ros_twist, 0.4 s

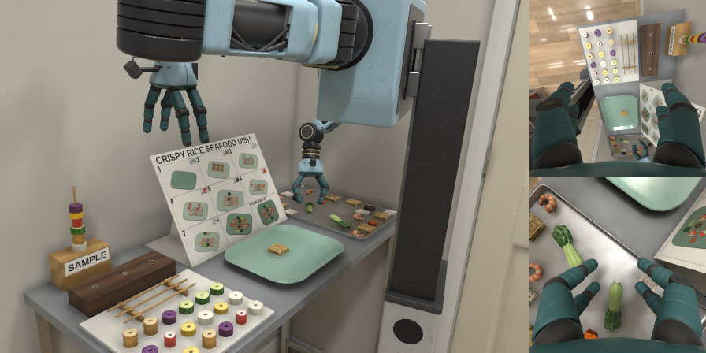R 267 -394 63, -17 39 -90, 92 40 0, 52, tips 19 -34 131, 19 34 131, -19 34 131, -19 -34 131. L 341 239 391, 0 0 -100, 93 -36 0, 112, tips 19 66 131, 19 -66 131, -19 -66 131, -19 66 131. Base. Camera -134 899 560, 38 -87 -30, -91 -41 4

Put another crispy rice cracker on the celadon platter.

right_twist: {linear: {x: 0.223, y: -0.003, z: -0.023}, angular: {x: 0.01, y: 0.00, z: -0.94}}
right_gripper: {position: 0.052}
right_thumb: {thumb_x: 0.000, thumb_y: 0.000, thumb_z: 0.000}
right_index: {index_x: 0.000, index_y: 0.000, index_z: 0.000}
right_middle: {middle_x: 0.000, middle_y: 0.000, middle_z: 0.000}
right_ring: {ring_x: 0.000, ring_y: 0.000, ring_z: 0.000}
left_twist: {linear: {x: 0.001, y: -0.002, z: 0.000}, angular: {x: 0.00, y: 0.00, z: 0.00}}
left_gripper: {position: 0.112}
left_thumb: {thumb_x: 0.000, thumb_y: 0.000, thumb_z: 0.000}
left_index: {index_x: 0.000, index_y: 0.000, index_z: 0.000}
left_middle: {middle_x: 0.000, middle_y: 0.000, middle_z: 0.000}
left_ring: {ring_x: 0.000, ring_y: 0.000, ring_z: 0.000}
cmd_vel: {linear: {x: 0.000, y: 0.000}, angular: {z: 0.000}}
